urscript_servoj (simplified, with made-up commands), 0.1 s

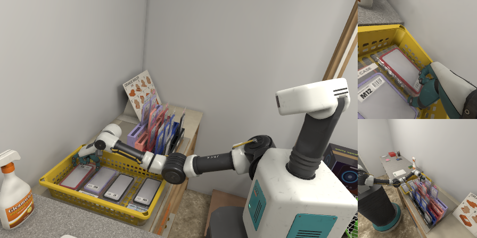R joints 53 17 53 13 -68 -10, 672 -409 903, -1 -7 -100, 100 -4 -1, 55, tips 15 8 124, 21 42 63, 4 114 124, -10 38 59, -21 38 54. Torso joints 341. Base. Camera 353 466 1650, -6 -89 -45, -99 0 13
servoj([0.9251, 0.3049, 0.9274, 0.2295, -1.1898, -0.1744])
rq_move(109)
set_thumb([0.015, 0.008, 0.124])
set_index([0.021, 0.042, 0.063])
set_middle([0.004, 0.114, 0.124])
set_ring([-0.010, 0.038, 0.059])
set_little([-0.021, 0.038, 0.054])
set_torso([0.341])
set_base([0.000, 0.000, 0.0000])

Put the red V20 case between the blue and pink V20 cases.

servoj([0.8853, 0.3121, 0.9958, 0.2377, -1.2224, -0.1601])
rq_move(112)
set_thumb([0.016, 0.008, 0.124])
set_index([0.021, 0.042, 0.064])
set_middle([0.004, 0.112, 0.125])
set_little([-0.021, 0.037, 0.054])
